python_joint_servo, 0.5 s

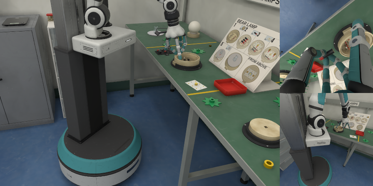R joints -28 6 132 -2 28 -22, 451 204 927, 23 10 -97, 60 77 22, 10, tips 0 -14 146, 100 -32 140, 9 10 146, -8 10 146, -88 -29 145. Torso joints 631. Base. Camera 971 -932 1387, -48 71 -51, 82 57 2
arm.servo_j([-0.488, 0.109, 2.296, -0.032, 0.482, -0.376])
arm.gripper.move(0.010)
arm.move_thumb(0.000, -0.014, 0.146)
arm.move_index(0.100, -0.032, 0.140)
arm.move_middle(0.009, 0.010, 0.146)
arm.move_ring(-0.008, 0.010, 0.146)
arm.move_little(-0.088, -0.029, 0.145)
torso.move(0.631)
base.move(0.000, 0.000, 0.000)

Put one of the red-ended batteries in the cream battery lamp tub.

arm.servo_j([-0.712, 0.510, 1.815, -0.040, 0.961, -0.194])
arm.gripper.move(0.000)
arm.move_thumb(-0.001, 0.009, 0.130)
arm.move_index(0.100, -0.032, 0.141)
arm.move_middle(0.010, -0.002, 0.141)
arm.move_ring(-0.007, -0.008, 0.137)
